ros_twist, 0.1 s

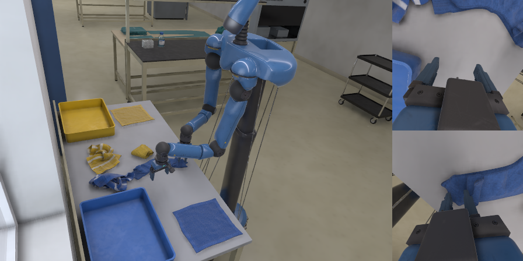R 283 0 855, 4 4 -100, 98 -21 4, 30. L 469 201 927, 0 -21 -98, -93 -35 7, 86. Base. Camera 703 1432 2045, -27 -80 -54, -96 26 11

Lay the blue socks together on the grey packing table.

right_twist: {linear: {x: -0.004, y: 0.002, z: -0.054}, angular: {x: -0.11, y: 0.09, z: 0.01}}
right_gripper: {position: 0.030}
left_twist: {linear: {x: 0.000, y: 0.000, z: 0.000}, angular: {x: 0.00, y: 0.00, z: 0.00}}
left_gripper: {position: 0.086}
cmd_vel: {linear: {x: 0.000, y: 0.000}, angular: {z: 0.00}}
